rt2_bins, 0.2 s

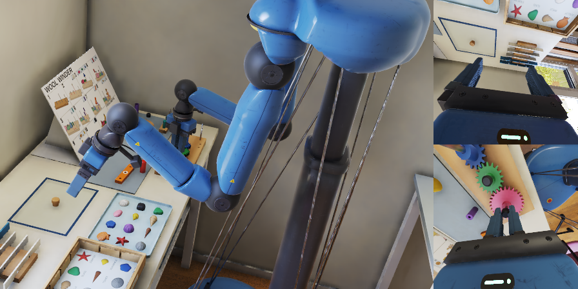R 350 -235 86, 0 0 -100, -93 36 0, 17. L 482 285 248, 43 0 -90, 0 100 0, 94. Base. Camera 31 1371 1071, 10 -86 -50, -97 -20 15

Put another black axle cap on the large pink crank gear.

0 128 129 127 127 128 129 255 128 128 128 128 128 128 0 128 128 128
